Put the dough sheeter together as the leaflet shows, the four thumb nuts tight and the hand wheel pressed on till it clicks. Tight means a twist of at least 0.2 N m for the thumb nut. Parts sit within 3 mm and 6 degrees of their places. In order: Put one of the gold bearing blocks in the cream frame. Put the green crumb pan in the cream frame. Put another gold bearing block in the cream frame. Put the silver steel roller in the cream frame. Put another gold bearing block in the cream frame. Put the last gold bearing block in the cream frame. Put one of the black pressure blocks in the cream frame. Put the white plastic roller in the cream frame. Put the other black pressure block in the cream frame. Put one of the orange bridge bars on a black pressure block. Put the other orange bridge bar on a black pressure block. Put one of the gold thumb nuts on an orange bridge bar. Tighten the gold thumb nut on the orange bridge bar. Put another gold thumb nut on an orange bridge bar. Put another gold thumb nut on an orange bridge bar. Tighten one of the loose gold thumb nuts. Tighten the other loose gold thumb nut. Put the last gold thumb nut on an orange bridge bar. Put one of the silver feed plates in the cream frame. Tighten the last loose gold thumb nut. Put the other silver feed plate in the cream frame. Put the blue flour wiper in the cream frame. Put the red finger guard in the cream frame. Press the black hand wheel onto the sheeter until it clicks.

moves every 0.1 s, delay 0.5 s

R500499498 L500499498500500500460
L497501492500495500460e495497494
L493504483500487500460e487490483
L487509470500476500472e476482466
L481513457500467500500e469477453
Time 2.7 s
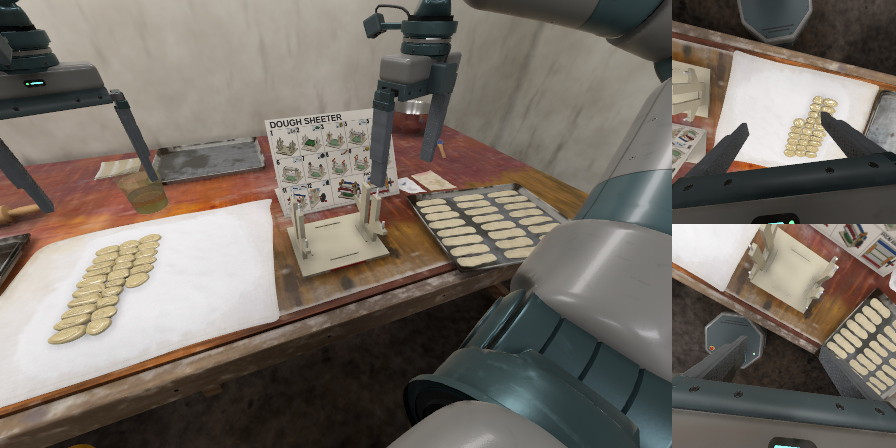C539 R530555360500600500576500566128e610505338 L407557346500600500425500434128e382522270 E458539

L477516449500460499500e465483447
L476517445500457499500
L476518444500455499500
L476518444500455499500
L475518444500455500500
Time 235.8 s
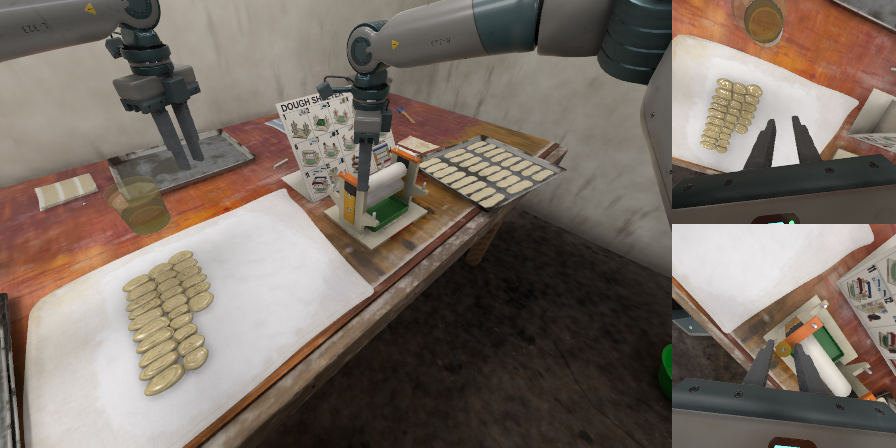C542 R516587384500600500519500598034e578502327 L423572381500600500535500594029e374515312 E500542

R501500499499427501500
R502499499499426501500
R502499499499426500500e504518507
R501499499500426500500
R500499499500427500500
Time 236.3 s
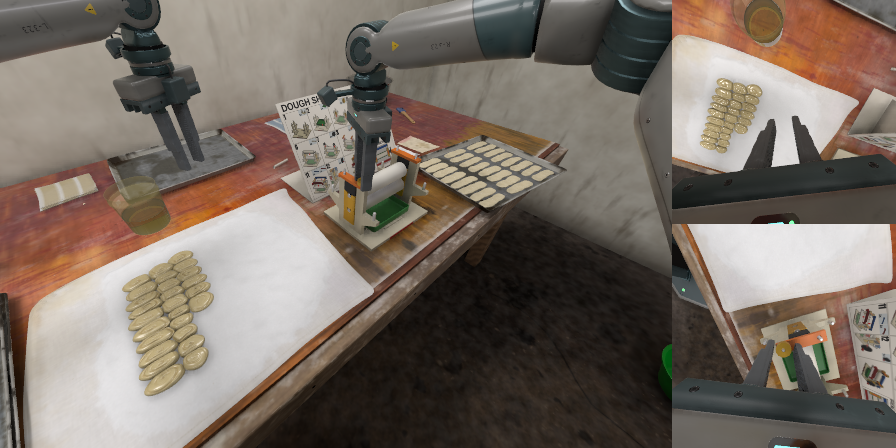C542 R516587384501600500466500594034e580506329 L423572381500600500535500594029e374515312 E500542

R501499499500427501500
R501500499500426501500
R502499499500426501500e502515505
R501500499500426500500
R501499499500427500500
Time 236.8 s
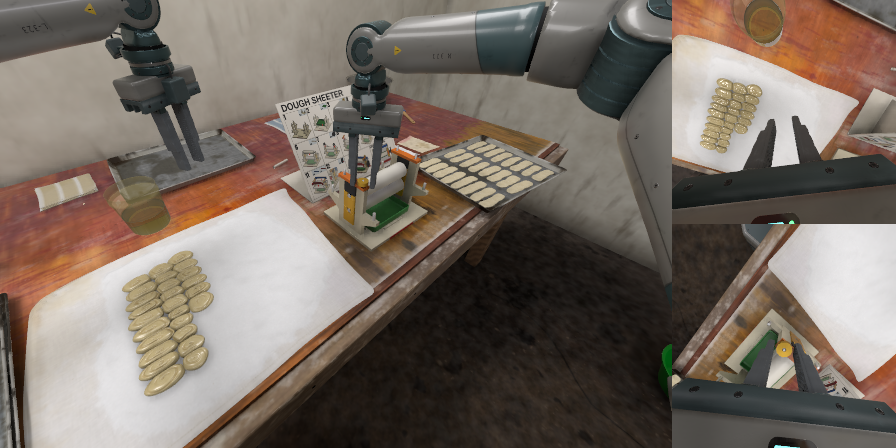C542 R516587384501600500402501518034e583514332 L423573381500600500535500594029e374515312 E500542

R500499498499426500500
R501499499499426500500
R501499499499426500500e499513504
R501500499500427500500
R500499498500427501500
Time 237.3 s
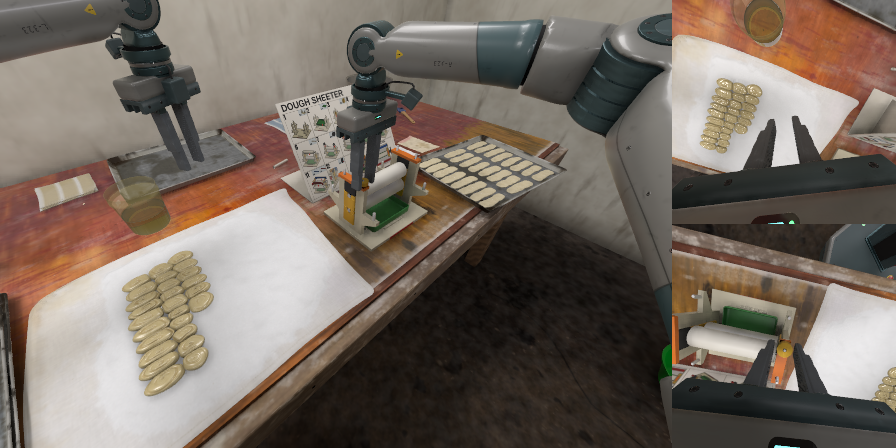C542 R516587384500600500435500424034e585520333 L423572381500600500535500594029e374515312 E500542

R500499498500426500500
R501499499499426500500e498510503
R501499499499426500500
R501499499500427500500
R501500499500426500500
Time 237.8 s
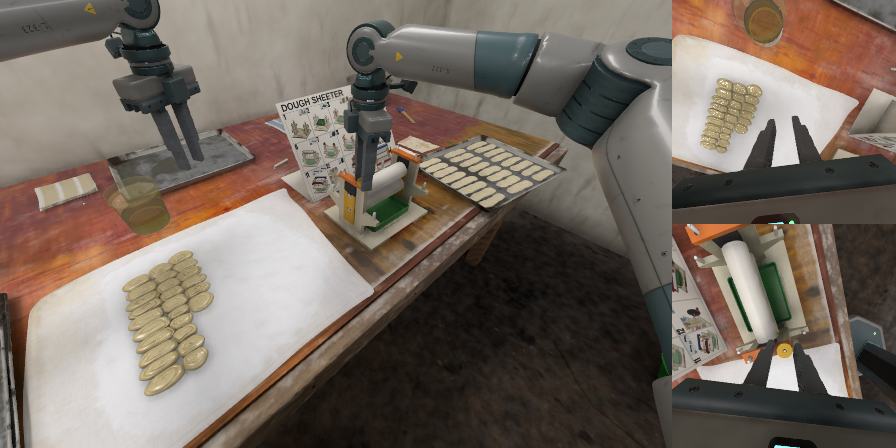C542 R516587384501600500534500406034e585525335 L423572381500600500535500594029e374515312 E500542

R501500499500430500466
R501499499500451500500
hold
hold
R501499499500499500500
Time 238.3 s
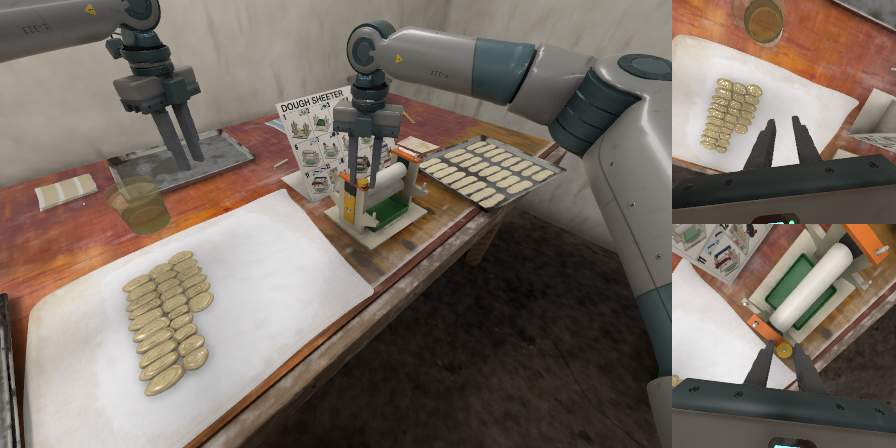C542 R516587384500600500598500482034e586529336 L423573381500600500535500594029e374515312 E500542

hold
hold
hold
hold
R501499499500524500500
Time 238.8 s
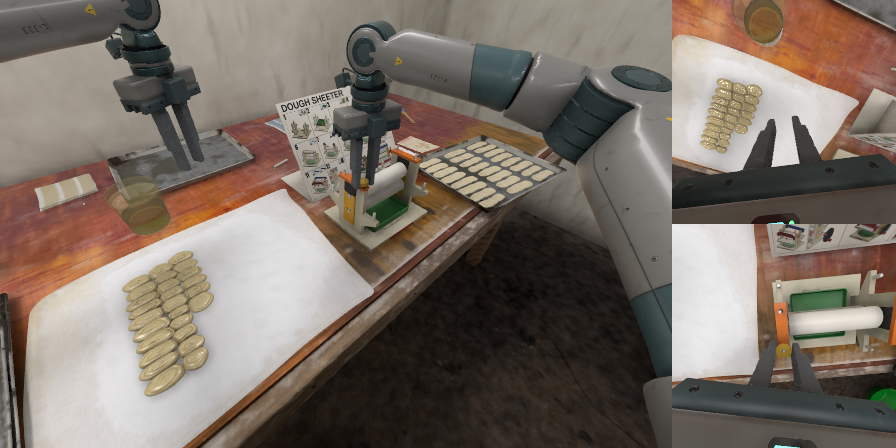C542 R516588384501600500590499544026e586531336 L423573381500600500535500594029e374516312 E500542

R501499499500547500500e498494499
R501499499500566500500
R501499499500571500500
R501499499500573500500
R501499499501573500500
R501499499501574499500e496490498
R500499499501574499500
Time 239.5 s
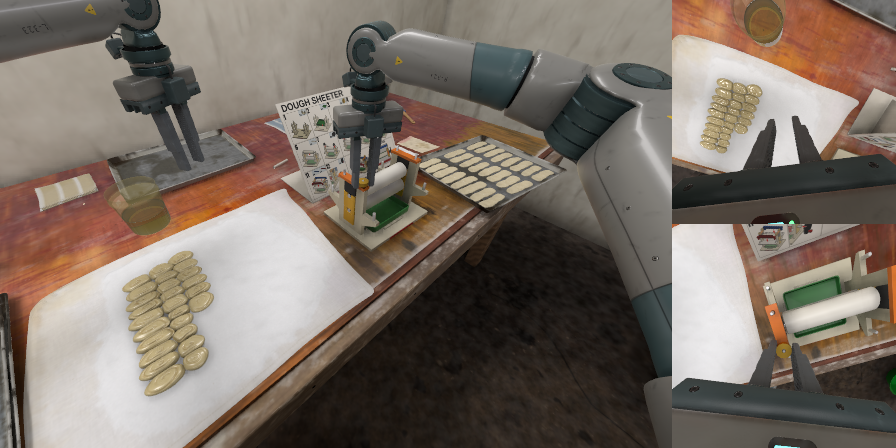C542 R516588384501600500599500515026e586531336 L423573381500600500535500594029e374516312 E500542

R500499499500574500500
R500499499500574500500
R500499499501574500500e496489498
R500499499501572500500
R500499500501563500500
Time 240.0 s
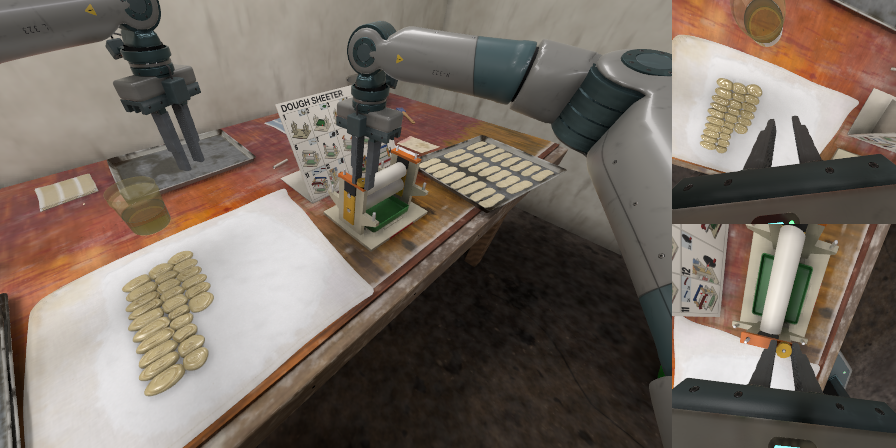C542 R516588384500600500564500423026e586527335 L423573381500600500535500594029e374515312 E500542

R500499500501552500500
R500499500501544500500
R500499500501541500500
R500499500501540499500
R500499500501540499500e494491498
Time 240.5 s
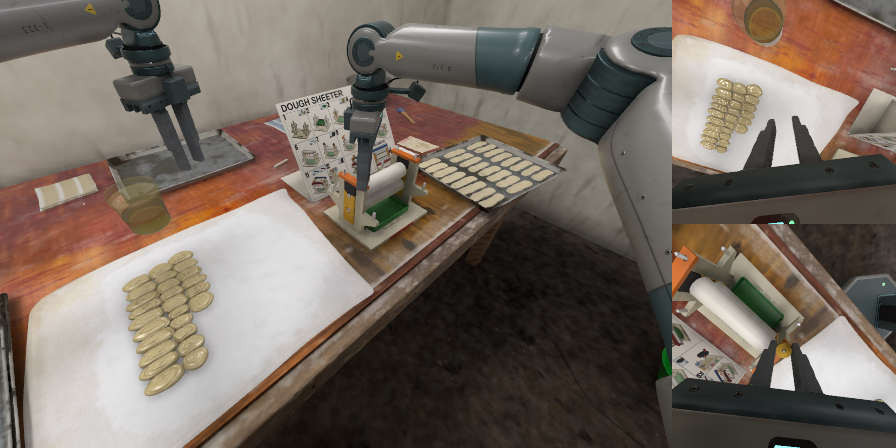C542 R516588384500600500466500406026e585522334 L423572381500600500535500594029e374515312 E500542

R500499501501540499500
R500499501501540500500
R500499501501539500500
R501499501501539500500
R501498501501539499500
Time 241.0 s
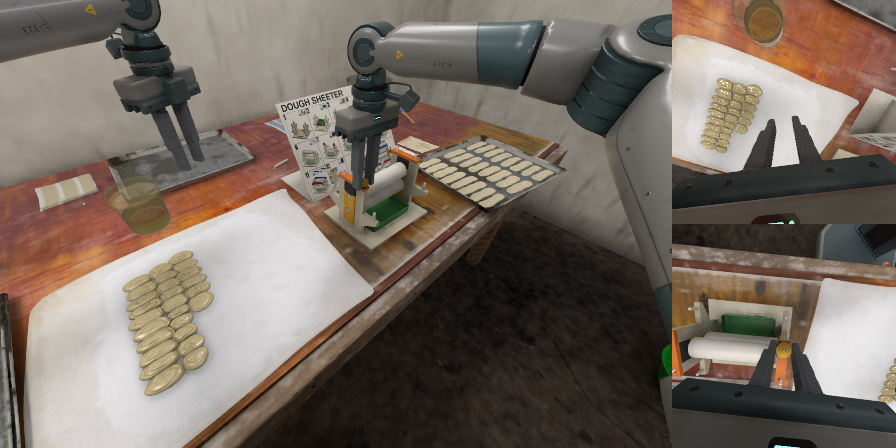C542 R516588383500600499417500445026e585519333 L423572381500600500535500594029e374516312 E500542

R501498501501540499500
R501498501501540499500
R501498501501540499500
R501498501501540499500e493490497
R501498501501540499500
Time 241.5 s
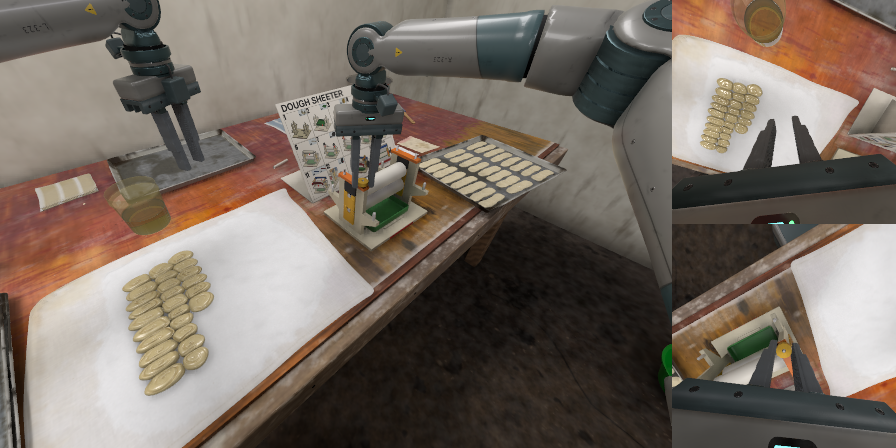C542 R516588383500600499400500498026e584516333 L423572381500600500535500594029e374516312 E500542

R501498500501540499500
R501498499501540500500
R500498499501539500500
R500498499501539500500
R500498499500540500500
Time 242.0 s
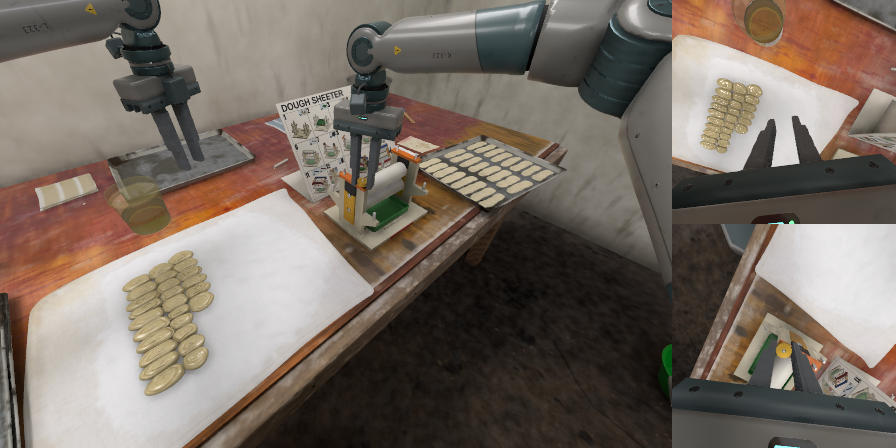C542 R516588384500600499414501552026e583513331 L423572381500600500535500594029e374515312 E500542

R500498499500540500500
R500498499500540500500
R500498500501539500500
R500498500501532500500
R500498500501525500500
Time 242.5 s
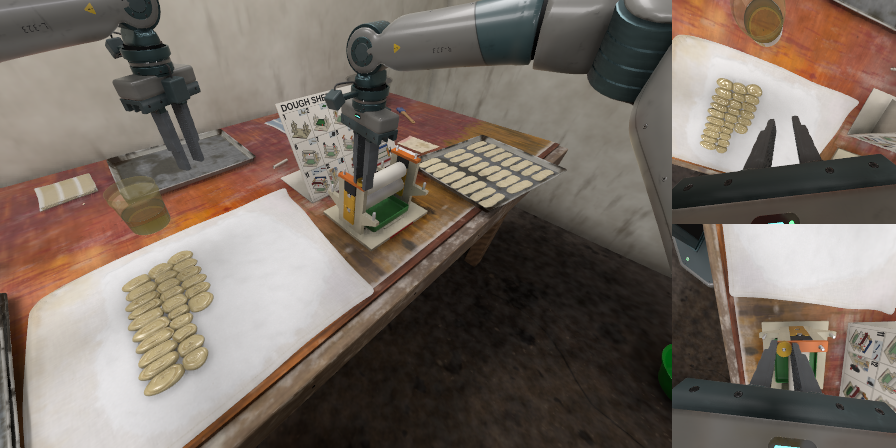C542 R516587384501600500455500589024e581508330 L423572381500600500535500594029e374515312 E500542

R501499499500499500500
hold
hold
hold
hold
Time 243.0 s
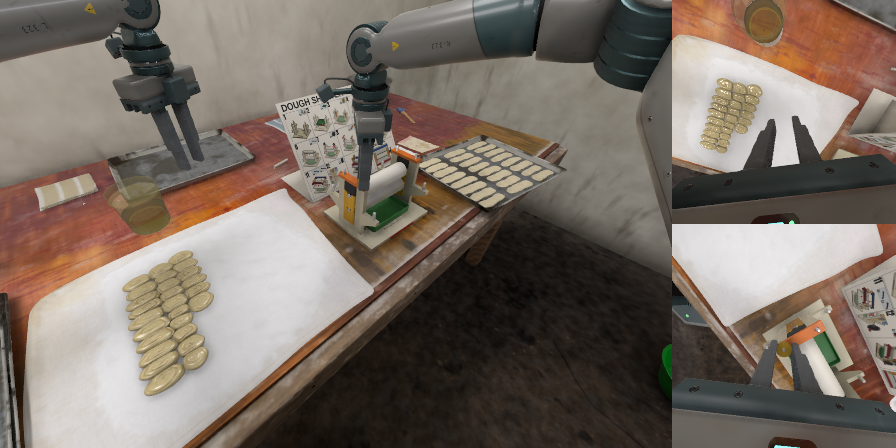C542 R516587384501600500504500600024e579505328 L423572381500600500535500594029e374515312 E500542

R501499499500499500514
R501499499500499500511
hold
hold
hold
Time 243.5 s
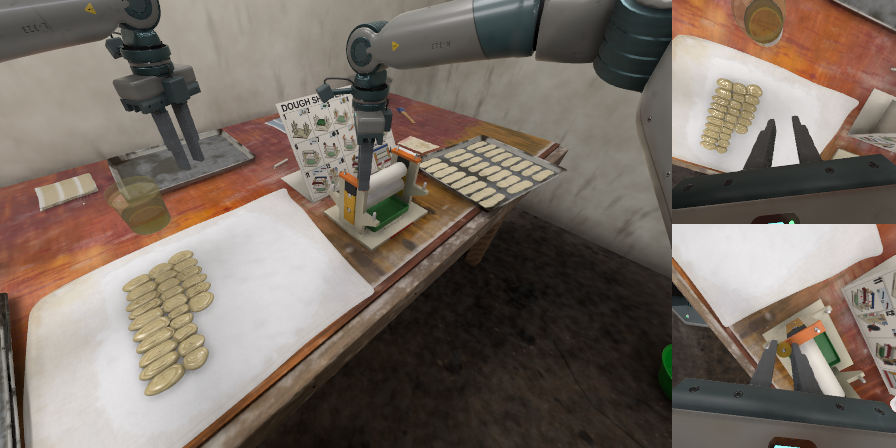C542 R516587383501600500501500600024e579505328 L423572381500600500535500594029e374515312 E500542

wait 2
R501493499
R501485499
R504474498500499500500
R508466497500497500500
R510469497500487500500
R509479497500474501500
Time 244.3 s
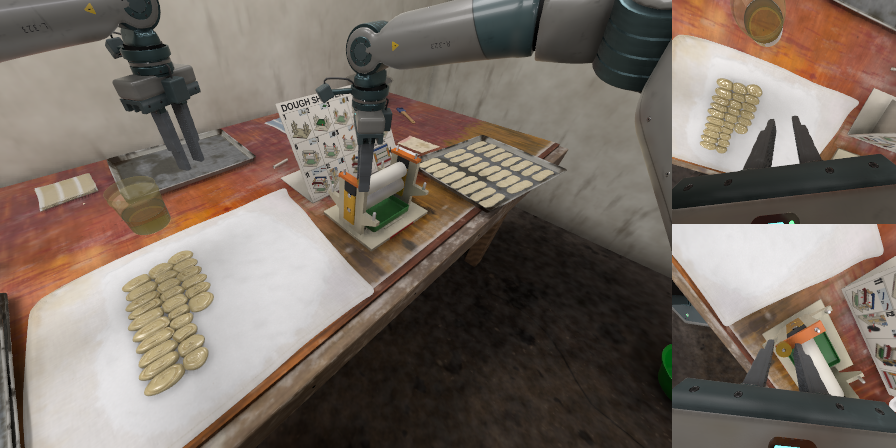C542 R516587384501600500500500600035e579505328 L423572381500600500535500594029e374515312 E500542

R508489498500463501500
R508495498500458500500
R509496498500456500500
R509497497500456500500
R510496497500456500500
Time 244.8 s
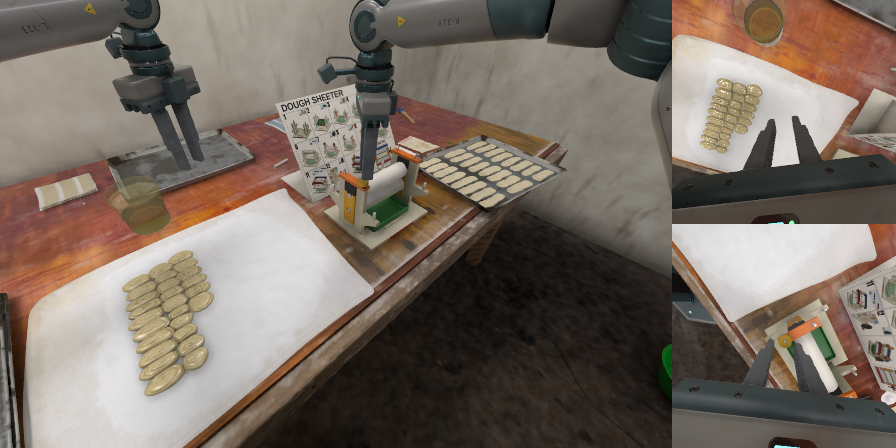C542 R518578383501600500496500600035e580501326 L423572381500600500535500594029e374515312 E500542

R511497497500456500500
R511497497500456500500
R511497497500456501500e510509502
R512497497500456501500
R511496497500456501500
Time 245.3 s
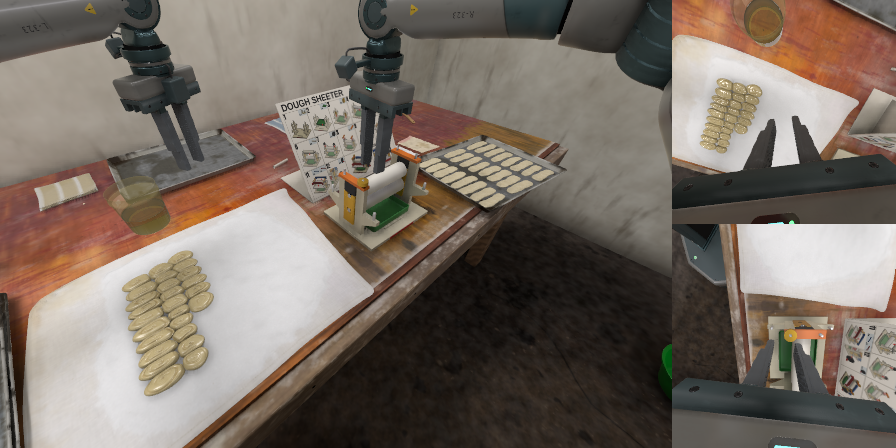C542 R521575383501600500443500582035e585504327 L423572381500600500535500594029e374515312 E500542

R512497497500456500500
R511497497500455500500
R511498497500455500500
R511497497500456500500
R512497497500456500500
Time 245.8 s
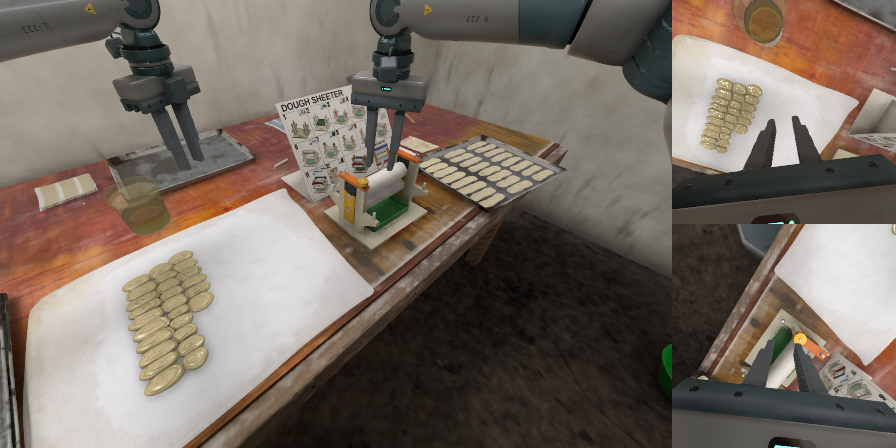C542 R525574382500600500405500533035e590508327 L423572381500600500535500594029e374515312 E500542

R512497497500456500500
R512497497500456500500e508508500
R512497497500456500500e508507500
R510497497500459500500e506506500
R509497497500464500500
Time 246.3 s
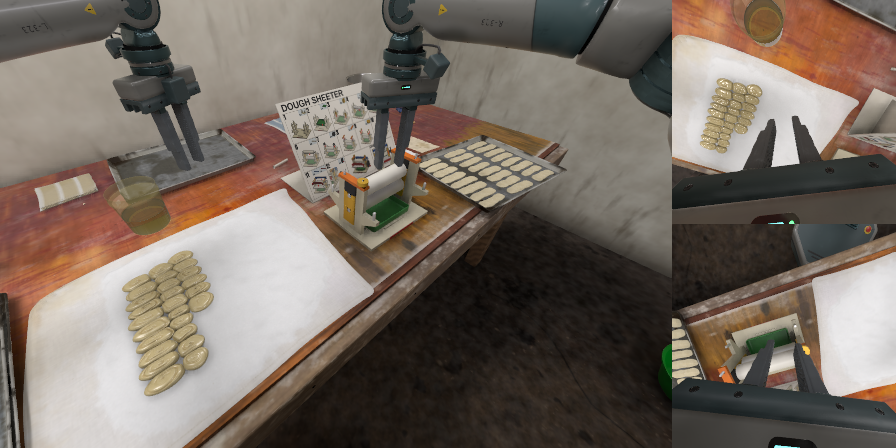C542 R529573381500600500405500470035e595512327 L423572381500600500535500594029e374515312 E500542

R507498497500474500500
hold
hold
hold
R500499499
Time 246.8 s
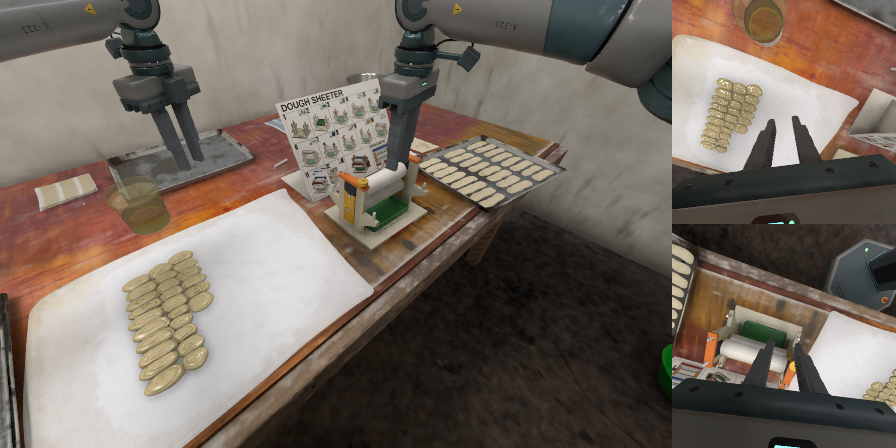C542 R533572380500600500440500420035e599515326 L423572381500600500535500594029e374515312 E500542

hold
B499500501
B493502509
B483506521
B472509534
B462512546
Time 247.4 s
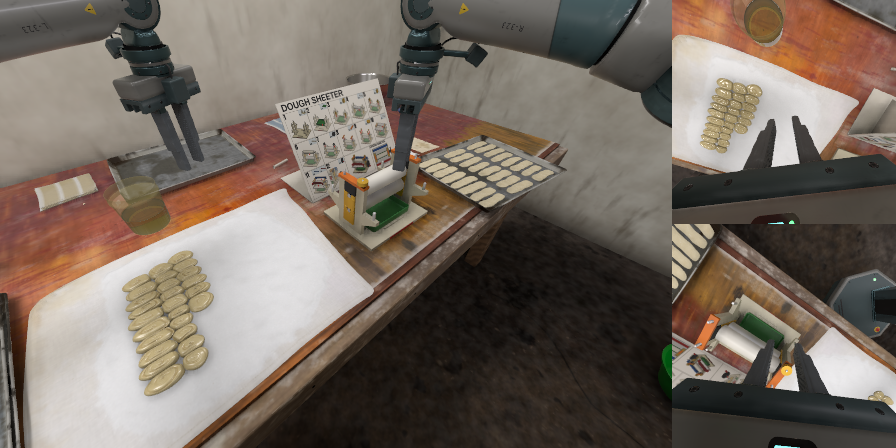C542 R535572380500600500460500408035e601516326 L423572381500600500535500594029e374515312 E500542

B452514558
B445516567
B440517573
B437517578
B435517580
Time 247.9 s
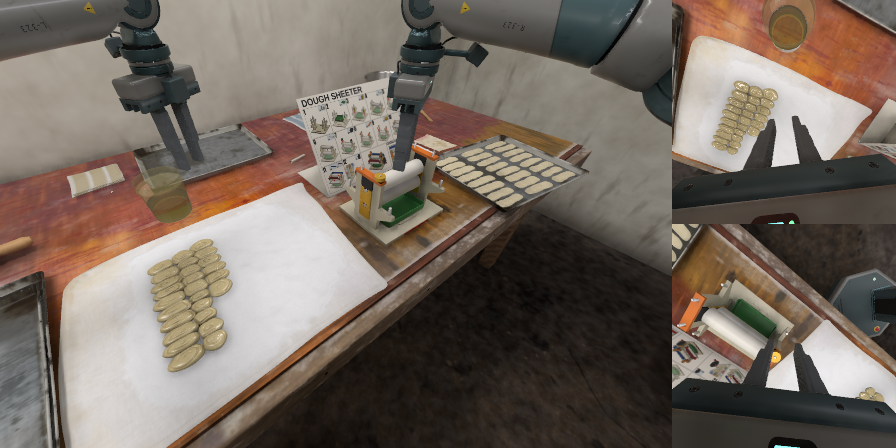C542 R535572379500600500459500409035e603516325 L423572380500600500535500594029e375515314 E500542

B435517579
B438517576
B443516570
B450515562
B458513552
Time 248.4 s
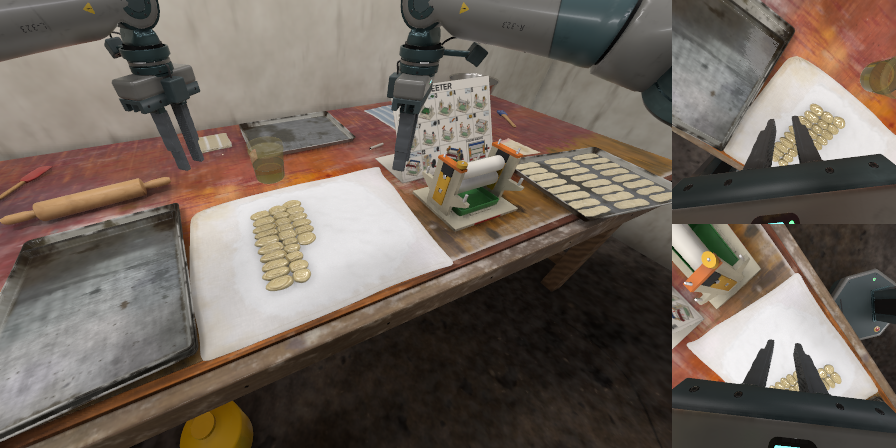C542 R535572380500600500460500409035e605516326 L423572381500600500535500594029e378515318 E500542

B467510541
B478507528
B489504514
B498503505
B504507503
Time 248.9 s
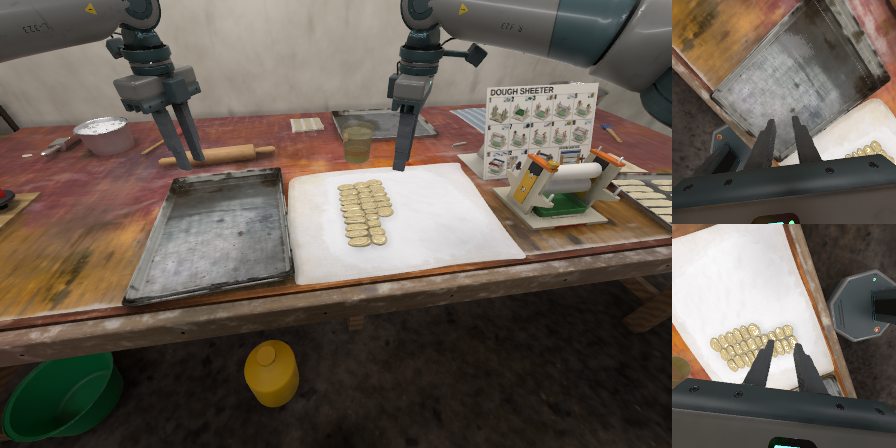C542 R535572380500600500460500409035e604516327 L423572381501600500535500594029e377516317 E500542

B507513505
B509521507
B512527509
B515534512
B517539514
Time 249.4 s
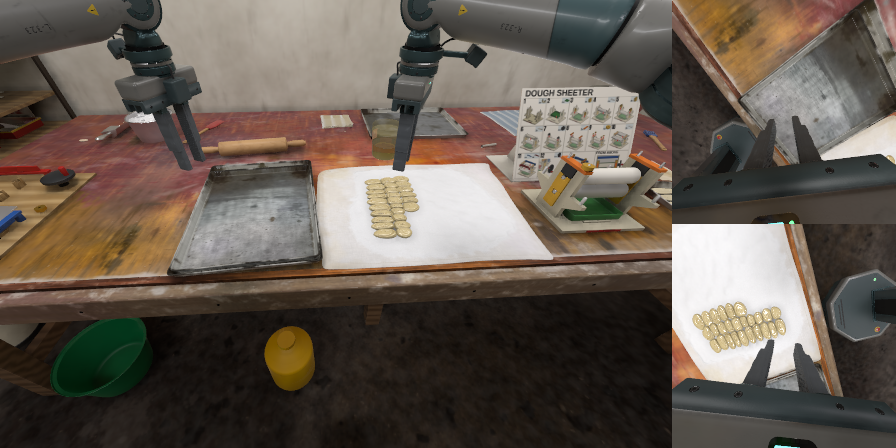C542 R535572381500600500459500409035e600516327 L423572382500600500535500594029e374516313 E500542

B519545516
B522550518
B524555520
B525559522
B526562523
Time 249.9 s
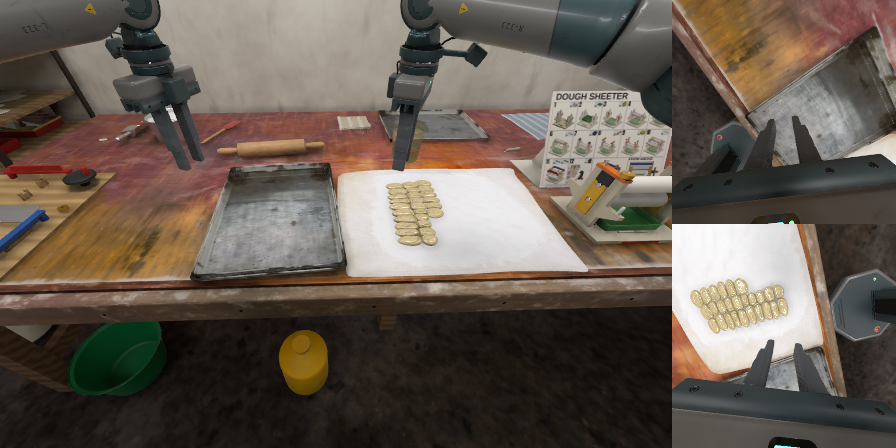C542 R535572380500600500460500409035e603516325 L423572381500600500535500594029e376515312 E500542

B528565524
B529567525
B529569525
B530570526
B530570526
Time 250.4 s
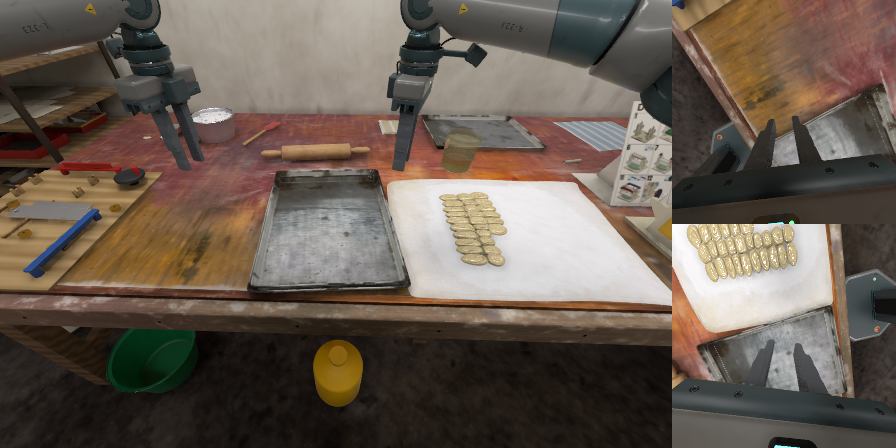C542 R535572380500600500459500409035e604516324 L423572381500600500535500594029e377515311 E500542

B530570526
B529569525
B528567524
B527564524
B526561523
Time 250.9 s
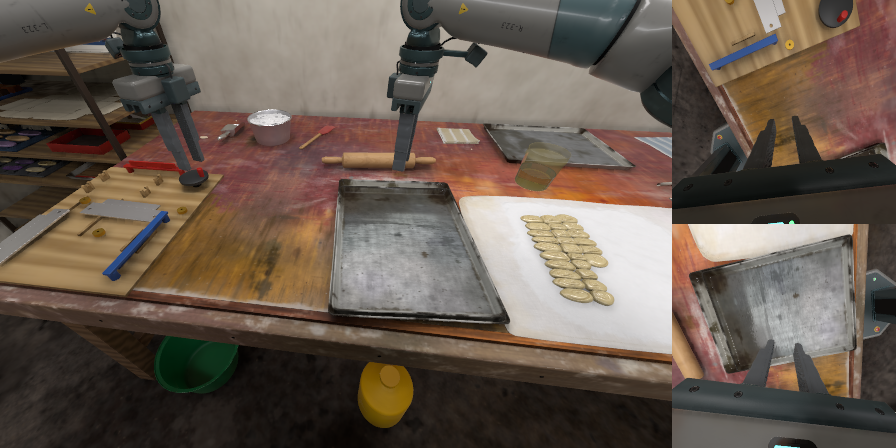C542 R535572380500600500459500409035e605516323 L423572381500600500535500594029e378515311 E500542

B525558521
B523553519
B521549518
B519543517
B517538514
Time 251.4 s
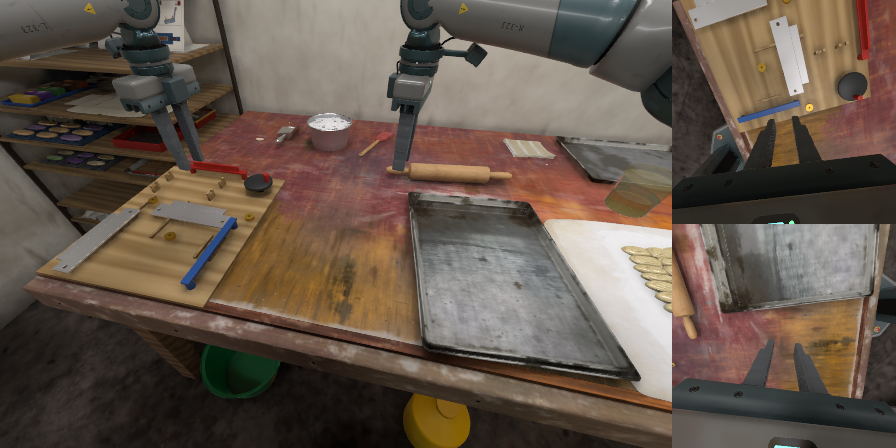C542 R535572380500600500459500409035e605516324 L423572381500600500535500594029e378515311 E500542

B514531512
B511525509
B508519507
B505512504
B502506502
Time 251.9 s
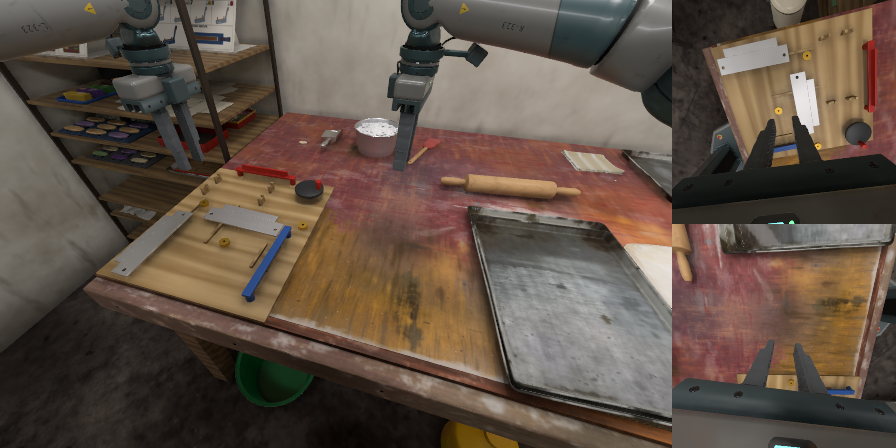C542 R535572380500600500459500409035e604516324 L423572381500600500535500594029e377515311 E500542

hold
hold
hold
hold
hold
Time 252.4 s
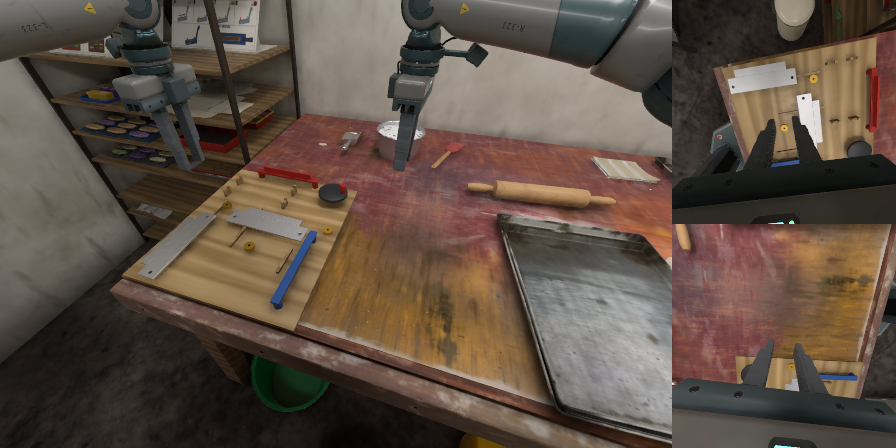C542 R535572380500600500459500409035e602516326 L423573381501600500535500594029e375515311 E500542

hold
hold
R492506499500500500525 L500505505500500500531
R480514500 L498514514
R462527502500499500500 L496528528
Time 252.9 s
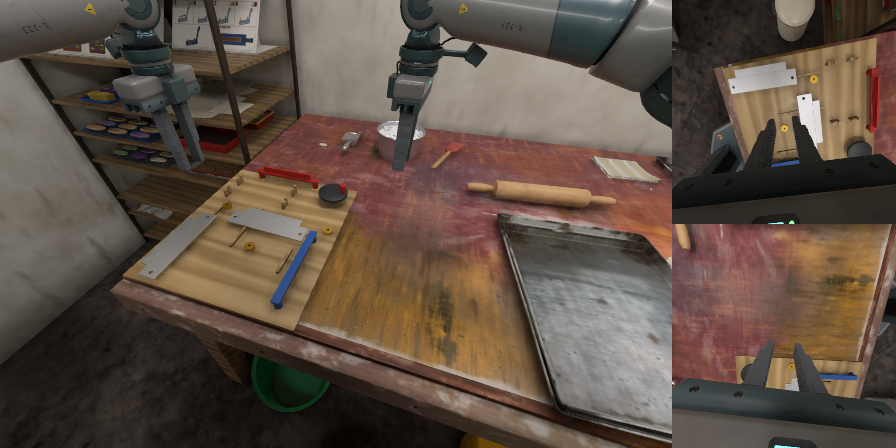C542 R535572380500600500459500409035e600516326 L423572381500600500535500594029e374515312 E500542

R448536504 L494538540
R438543504 L493546547500501500500
R435546504500499500500 L492549550
R435547503 L493551549
R439549503501498501500 L494552546502501501500
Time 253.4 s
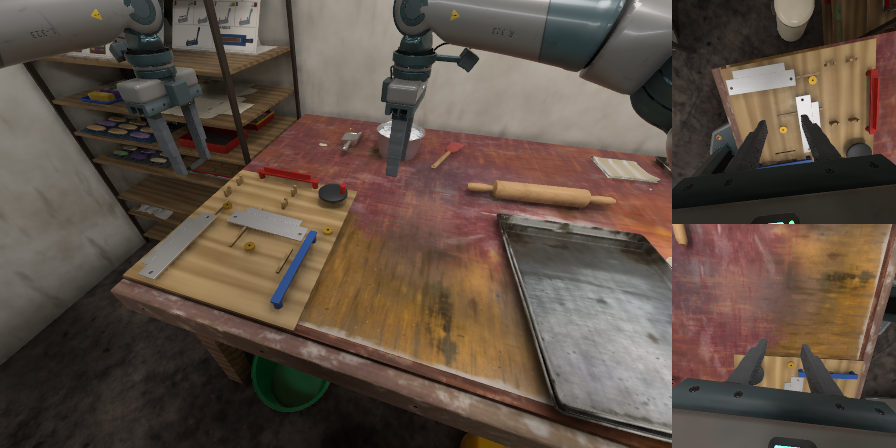C542 R531575380500600500459500409060e599517328 L422575384500600500535500594060e374516313 E500542

R452553503 L496553535
R468556501501499501500e471530510 L497553523
R484552500e485529507 L499547512
R494542499 L500537505
R499526499 L501522501
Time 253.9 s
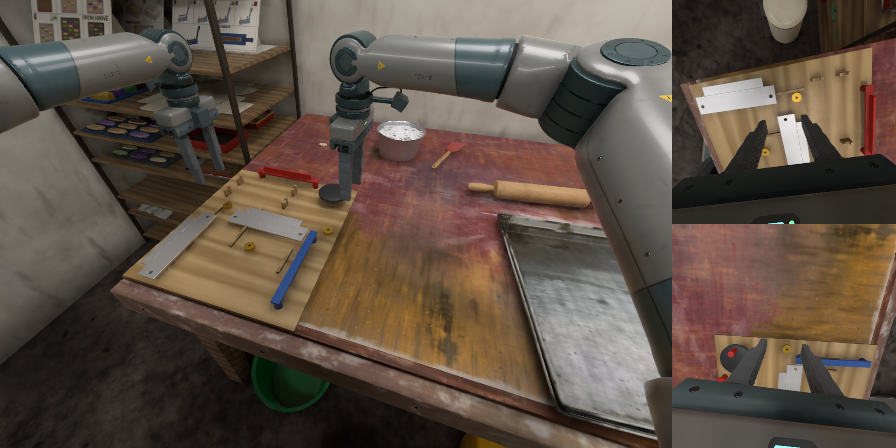C542 R506593382501600499461500408060e580525336 L420594403501600498536501593060e384527324 E500542

R500513498 L501510499
hold
R501500499
hold
L501499499
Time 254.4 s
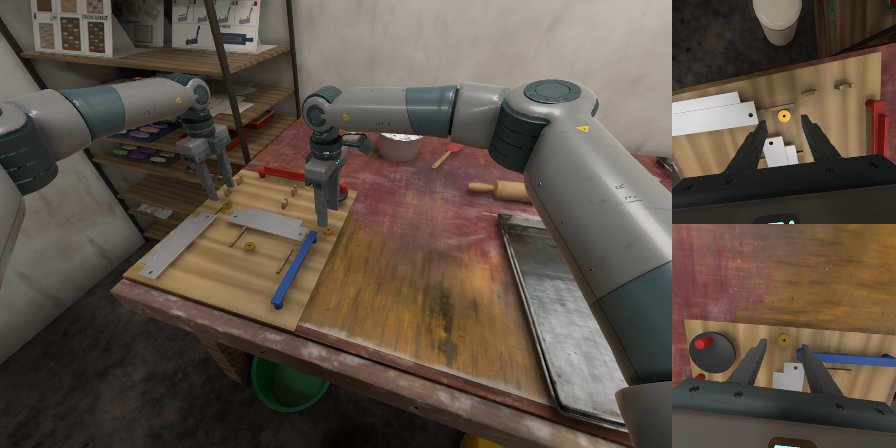C542 R495614383500600500462500408060e569536340 L419614411500600500537500593060e391539330 E500542

hold
R501500499500500500480 L501500499500500500480
R501506498 L501506499500498500500
R501514498500499500500 L501514499500497500500
R501522499 L502522499500496500500
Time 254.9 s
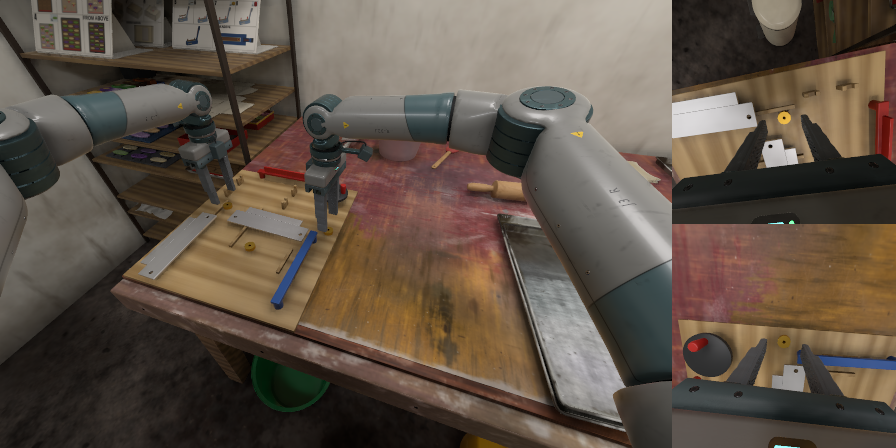C542 R495616383500600500462500408060e569538341 L419616411500600500537500593060e390540330 E500542

R500525499 L502525498500496500500
R500522499 L501522498
R501516499 L501516498
R501509499
L501503499
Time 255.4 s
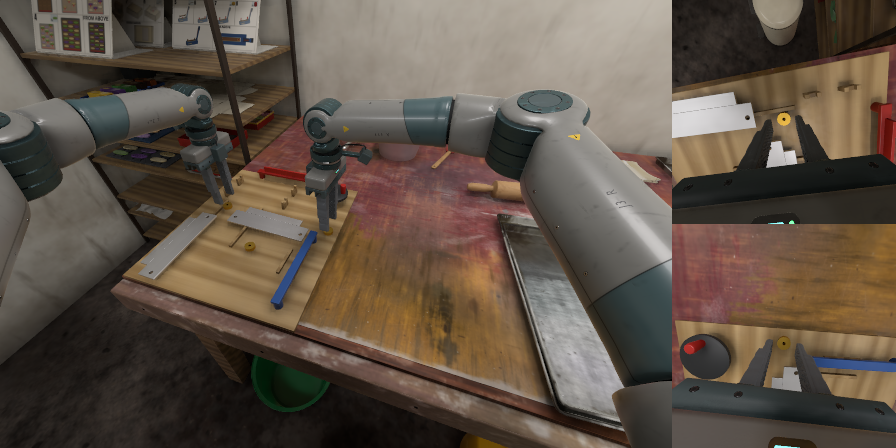C542 R495619383500600500462500407040e569539341 L419618411500600500535500594040e390541331 E500542

hold
R501499499500499500460 L501499499500500500460
hold
hold
hold
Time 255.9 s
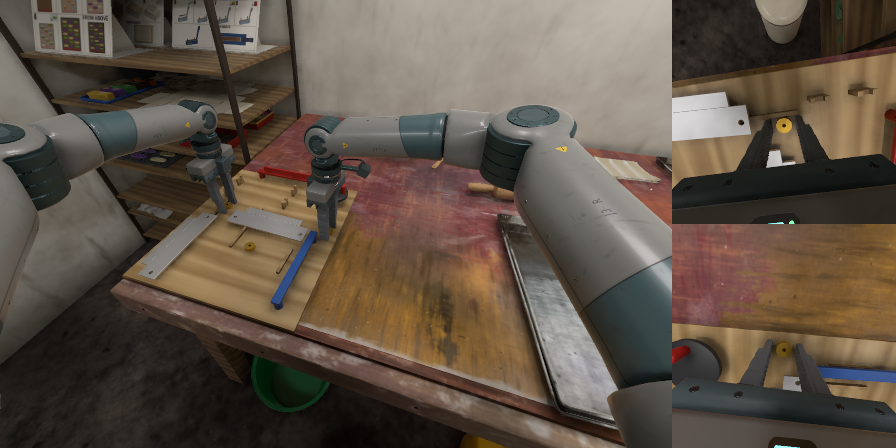C542 R495626383500600500463500407040e568544341 L419626411500600500532500595040e390546331 E500542

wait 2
R501492499 L501490499
R501482499 L501480499
R501465499 L501462499
R502451498 L502447497
R506441498 L509437495e509468500
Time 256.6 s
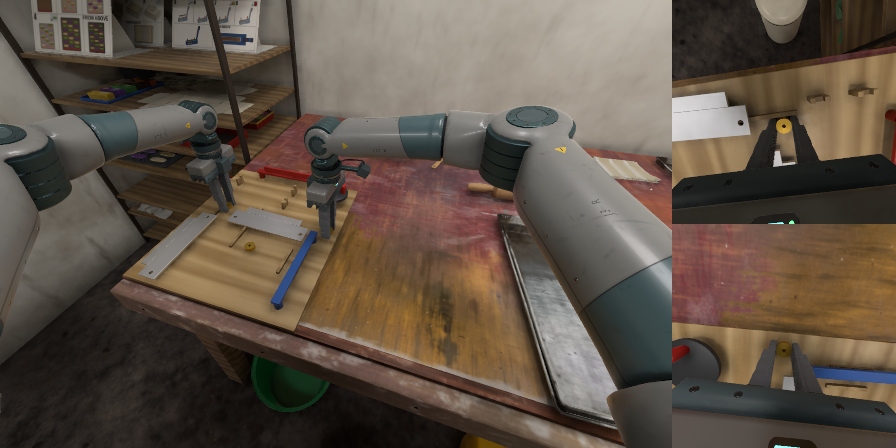C542 R495626383500600500463500407026e568544341 L419627411500600500532500595025e390546331 E500542

R512439498500499500500 L519434492500498500500
R522449498500489500500 L538444485500495501500
R532462497500478500500 L556456478499493501500
R544473497500467500500 L569466473499491500500
R553477497500461500500 L574470472499491500500
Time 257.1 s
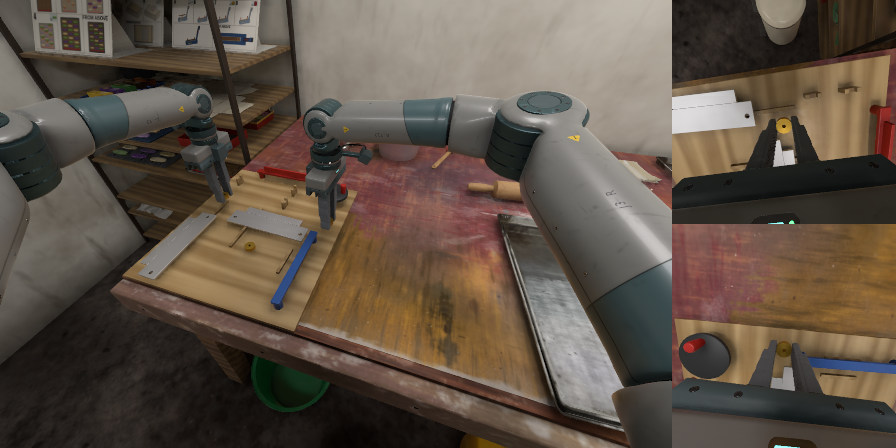C542 R495615383500600500463500407026e569540341 L419615411500600500532500595025e390541330 E500542

R560478497499458500500e548496488 L574472471500490500500
R562478496499458500500e549494485 L575472471500490500500
R563478496499458500500e547496484 L575472470500490499500
R563478496500457500500 L575472470499490499500
R563478496500457500500 L574472471499491499500
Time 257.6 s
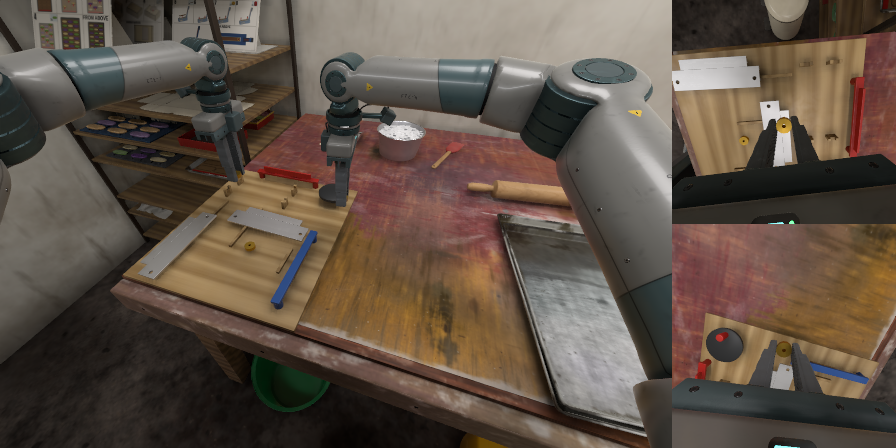C542 R506598383500600501488501401026e577530338 L437595404500600500524500597025e394528330 E500542

R563478496500457500500 L574473471500491500500
R562478496500457499500 L573473471500491500500
R562478496500457499500 L570474472500491500500e551479502
R562478496500457499500 L559478476500492500500
R562478496500457499500 L544483482500494499500
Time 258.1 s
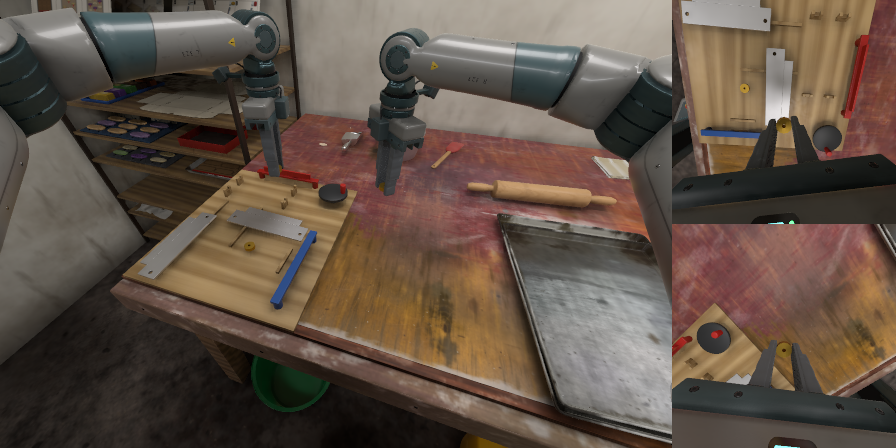C542 R531589382499600500546501411026e598528331 L467584393500600500510500600025e406518331 E500542

R561478496500457500500 L526490489
R559478496500459500500
R550481497500464499500e522499482
R539485497500472499500e516497485
R524490498500482499500e508498492
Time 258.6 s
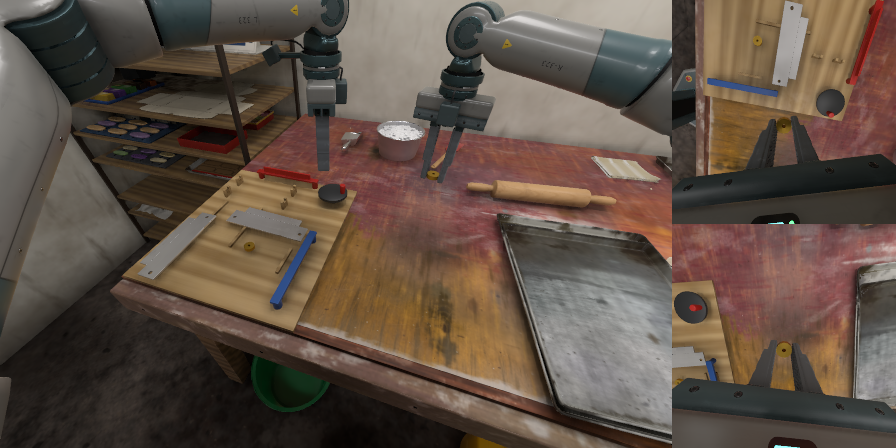C542 R557580380499600500589501454026e615528322 L495574382499600500497500600025e424509332 E500542

R511495498
hold
hold
hold
hold
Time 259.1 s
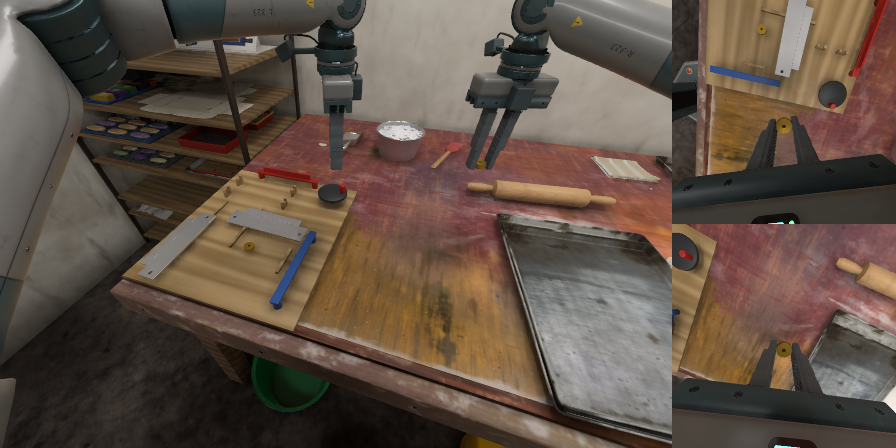C542 R578573379499600500600501504026e627528313 L500572380500600500496500600025e429507332 E500542

hold
R498498499 L498499498
R497498499 L497499498
hold
hold
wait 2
